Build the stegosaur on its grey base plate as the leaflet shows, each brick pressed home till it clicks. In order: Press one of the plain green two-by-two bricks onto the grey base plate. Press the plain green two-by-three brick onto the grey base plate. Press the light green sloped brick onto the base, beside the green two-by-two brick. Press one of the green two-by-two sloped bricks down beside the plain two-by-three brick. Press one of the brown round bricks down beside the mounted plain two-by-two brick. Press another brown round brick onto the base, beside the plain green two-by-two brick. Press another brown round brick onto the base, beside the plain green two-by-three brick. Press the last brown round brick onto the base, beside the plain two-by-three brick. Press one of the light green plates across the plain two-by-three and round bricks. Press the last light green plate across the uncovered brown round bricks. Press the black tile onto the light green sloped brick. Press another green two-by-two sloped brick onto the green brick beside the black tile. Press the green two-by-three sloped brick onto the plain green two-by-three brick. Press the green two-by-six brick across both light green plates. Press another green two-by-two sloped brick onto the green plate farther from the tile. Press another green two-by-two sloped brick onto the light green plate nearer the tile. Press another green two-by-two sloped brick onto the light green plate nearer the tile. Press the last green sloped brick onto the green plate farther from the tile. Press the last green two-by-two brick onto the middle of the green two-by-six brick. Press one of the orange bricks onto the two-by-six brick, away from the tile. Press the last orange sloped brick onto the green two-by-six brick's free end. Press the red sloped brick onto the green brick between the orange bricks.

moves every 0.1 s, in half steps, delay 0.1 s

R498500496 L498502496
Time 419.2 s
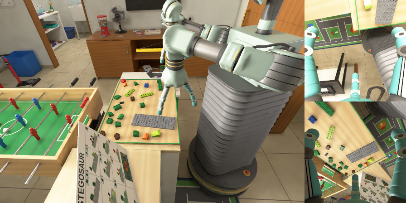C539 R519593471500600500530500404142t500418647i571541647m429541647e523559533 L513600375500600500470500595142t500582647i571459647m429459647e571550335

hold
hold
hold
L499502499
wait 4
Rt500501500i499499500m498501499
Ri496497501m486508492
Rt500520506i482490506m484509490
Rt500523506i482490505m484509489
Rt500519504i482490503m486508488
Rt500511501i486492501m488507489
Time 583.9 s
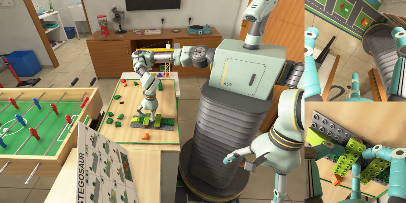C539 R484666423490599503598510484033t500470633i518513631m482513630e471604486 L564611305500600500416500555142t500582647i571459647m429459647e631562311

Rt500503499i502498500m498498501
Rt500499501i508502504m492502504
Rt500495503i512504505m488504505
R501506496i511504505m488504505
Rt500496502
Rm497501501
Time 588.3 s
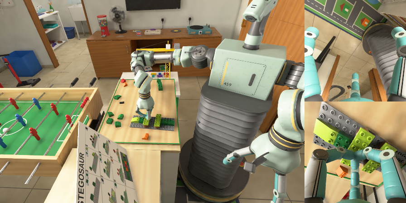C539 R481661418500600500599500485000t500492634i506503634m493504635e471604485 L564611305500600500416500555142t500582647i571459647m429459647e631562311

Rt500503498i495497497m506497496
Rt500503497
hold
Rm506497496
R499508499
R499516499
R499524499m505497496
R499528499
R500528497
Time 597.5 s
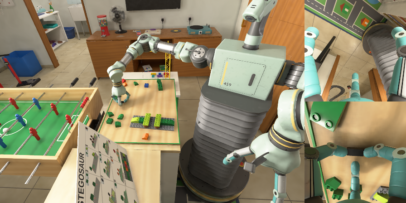C539 R436671464500600500591500458030t500475633i521514632m484509629e481586507 L564611305500600500416500555142t500582647i571459647m429459647e631562311

R500468497
R500470497i496492497
R500480497
R498488496
hold
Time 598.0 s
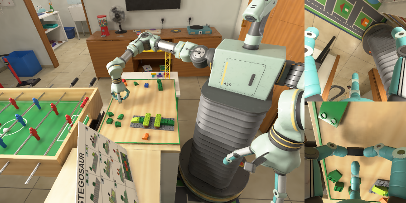C539 R436665464500600500591500458030t500475633i521514633m484509629e482584508 L564611305500600500416500555142t500582647i571459647m429459647e631562311

hold
hold
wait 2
Re509478508
Re507468504
hold
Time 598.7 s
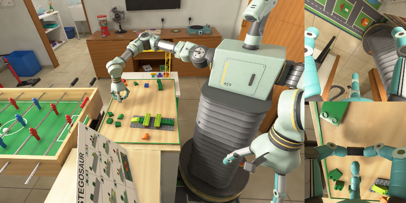C539 R436665464500600500591500458030t500475633i522514633m484509629e482584508 L564611305500600500416500555142t500582647i571459647m429459647e631562311

Re507462501
Re507462501
Re506456497
R498500496e504454493
Re504456493
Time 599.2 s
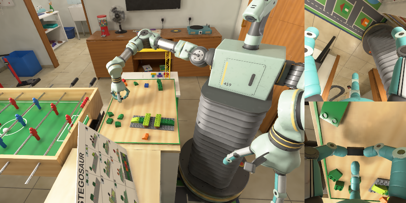C539 R436665464500600500591500458030t500475633i522513633m484509629e482579506 L564611305500600500416500554142t500582647i571459647m429459647e631562311

Re504454490
Re504450487
R500500492500492500500
R502498486500478500500
R508498480500460500500
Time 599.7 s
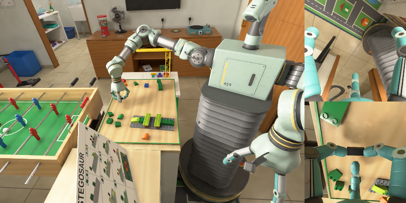C539 R436664465500600500591500458030t500475633i522513633m484509629e481572503 L564611305500600500416500555142t500582647i571459647m429459647e631562311

R509498479500448500500
R513498474500438500500
R515498470500428500500
R517498467500418500500
R517496464500412500500
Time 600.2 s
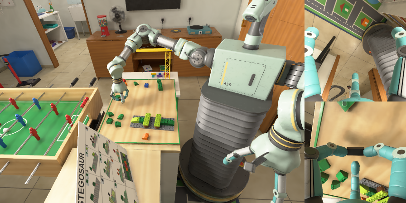C539 R439664460500600500600500501030t500475633i522513633m484509629e480572502 L564611305500600500416500555142t500582647i571459647m429459647e631562311

R517496464500410500500
R519496463500408500500
R519498463501408499500
R519496463500408500500
R519496463500410500500
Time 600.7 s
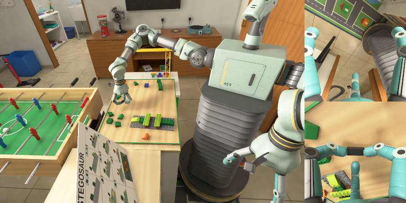C539 R443663454500600500582500558030t500475633i522513633m484509629e479572501 L564611305500600500416500555142t500582647i571459647m429459647e631562311

R519496463500410500500
R517496461500408500500
R517498461500408500500
R517498461500408500500
R517498461500408500500
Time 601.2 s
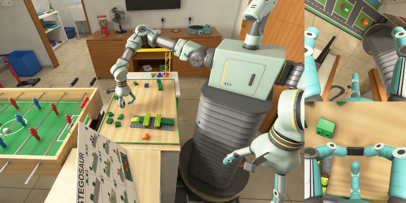C539 R447661447500600500528500596030t500475633i522513633m484509629e478572499 L564611305500600500416500555142t500582647i571459647m429459647e631562311

R519496460500408500500
R519496460500410500500e500476486
R519496460500410500500
R517498461500410500500
R517496461500408500500
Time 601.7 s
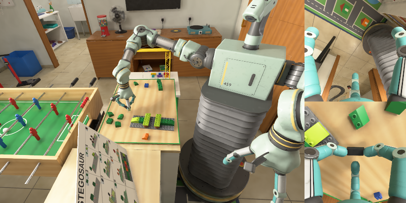C539 R452660441500600500461500592030t500475633i522513633m484509629e477571495 L564611305500600500416500555142t500582647i571459647m429459647e631562311

R519498463500408500500
R519496463500408500500
R519496463500410500500
R519496463501410499500
R519498466501410499500
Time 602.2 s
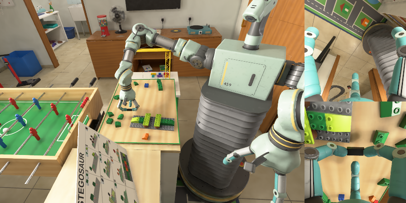C539 R456659434500600500412500547030t500475633i522513633m484509629e475567489 L564611305500600500416500555142t500582647i571459647m429459647e631562311

R517498464500410500500
R519498466500410500500
R520498464500408500500
R520502464500408500500
R519506466499410499500e500492489
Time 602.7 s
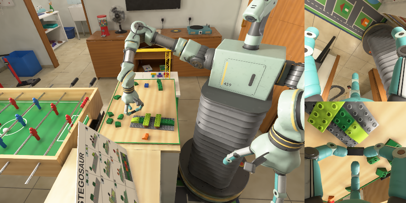C539 R460658427500600501402500482030t500475633i522513633m484509629e474563481 L564611305500600500416500555142t500582647i571459647m429459647e631562311

R516512468499416499500e498496490
R513516474500424500500e498498493
R509518481500436500500e498502496
R505520489500452500500
R501524493500470500500
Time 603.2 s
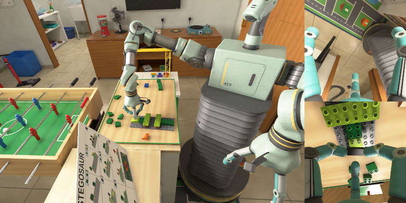C539 R464660422500600501429501429030t500475633i522513633m484509629e472562475 L564611305500600500416500555142t500582647i571459647m429459647e631562311

R500524494
hold
hold
R499504499500500500500
hold
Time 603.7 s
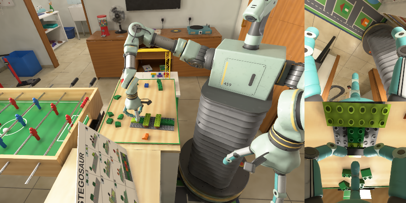C539 R464664421500600500439500420030t500475633i522513633m484509629e471563473 L564611305500600500416500555142t500582647i571459647m429459647e631562311

hold
R500504497500498506500
R501504496500498511500
R503508494500498511500
R501510493
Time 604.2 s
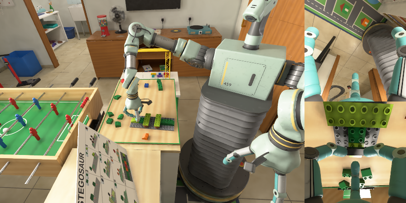C539 R464664422498600500440499420030t500475633i522513633m484509629e472563473 L564611305500600500416500555142t500582647i571459647m429459647e631562311

R498512496
R498512496
R497510497
R500510497
R500510497
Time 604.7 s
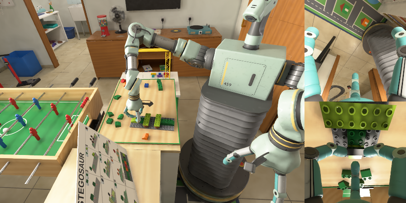C539 R464666421495600500441497420030t500475633i522513633m484509629e471563472 L564611305500600500416500555142t500582647i571459647m429459647e631562311

hold
R500508497
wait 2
Rt500502499i498496498
Rt500500501i499500500
Rt500498500i501501500m499501500
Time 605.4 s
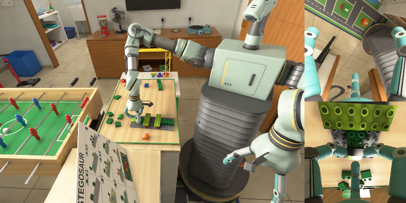C539 R465666421495600500441497420030t500475632i522514633m484509629e471564472 L564611305500600500416500555142t500582647i571459647m429459647e631562311

Rt500497500i503501500m497502500
Rt500496500i504502500m496502500
Rt500494499i506503501m492505501
Rt500496500i504502500m492505502
R498502496i502500500m493504502
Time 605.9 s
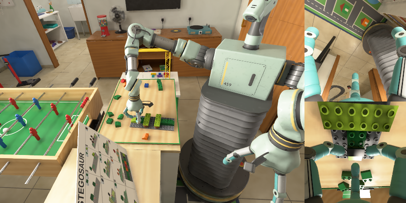C539 R465667421495600500441497420044t500468632i527517633m477514630e471564472 L564611305500600500416500555142t500582647i571459647m429459647e631562311

Rm496502502
hold
hold
R498490496m499500501
R500480497
R504472496500500497500
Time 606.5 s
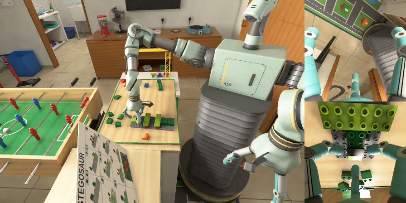C539 R464666421495600500440497420048t500468633i528516633m473516633e471563472 L564611305500600500416500555142t500582647i571459647m429459647e631562311

R508476494501500493500
R513484493501500490500
R513492493
R511498494500500494500
hold
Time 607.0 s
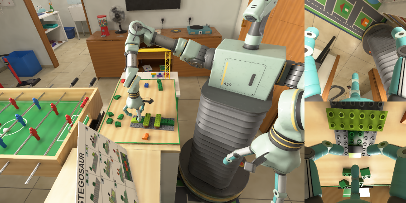C539 R466662421499600500440499420048t500468633i528516633m473516633e472561473 L564611305500600500416500554142t500582647i571459647m429459647e631562311

R501502496501500499500
hold
hold
hold
hold
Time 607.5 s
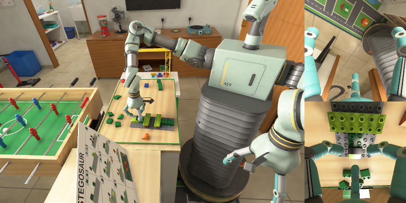C539 R467661421500600500440500420048t500468633i528516633m473516633e472561473 L564611305500600500416500555142t500582647i571459647m429459647e631562311

Rt500504500i497498500m504498500
Rt500505500i496498500m505497500
Ri495497500m505497500
Rt500504500i495497500m505497500
Rt500506500i495497500m505497500
Ri495497500m505497500
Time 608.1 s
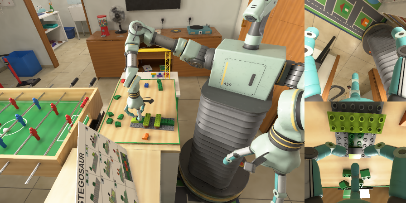C539 R467661421500600500440500420036t500473633i523513633m478512633e472561473 L564611305500600500416500555142t500582647i571459647m429459647e631562311

Ri495497500m505497500
Rt500503500i495497500m505497500
Rt500503500i495497500m505497500
Rt500504500i495497500m505497500
Rt500504500i495497500m505497500
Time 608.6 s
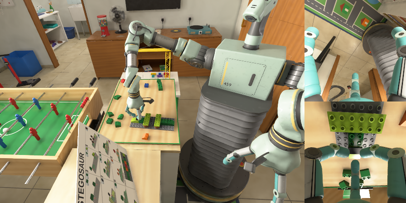C539 R467661421500600500440500420019t500480633i515508633m486508633e472561473 L564611305500600500416500555142t500582647i571459647m429459647e631562311

Rt500505500i495497500m505497500
Rt500505499i495497499m505497499
Rt500505499i495497499m505497499
Rt500505500i495497500m505497500
Rt500504500i496497500
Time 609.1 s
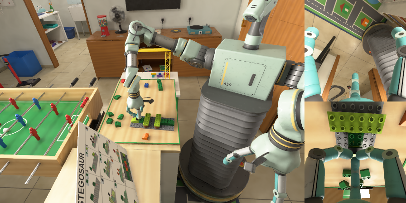C539 R467661421500600500440500420003t500488632i508504633m493503633e472561473 L564611305500600500416500555142t500582647i571459647m429459647e631562311

Rt500504500
Rt500505500
Rt500505500
Rt500501499i496498497m504498497
Rt500503498i494497496m506497496
hold
Rt500503498
Ri494497496
hold
R500508497
R500516497500500500500
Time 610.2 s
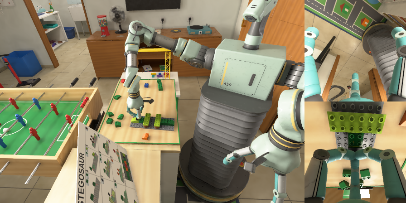C539 R467661421500600500440500420000t500492633i507503634m494503635e472561473 L564611305500600500416500555142t500582647i571459647m429459647e631562311

R500524497
R500528497
R500528497
R500528500m505498496
R500524500
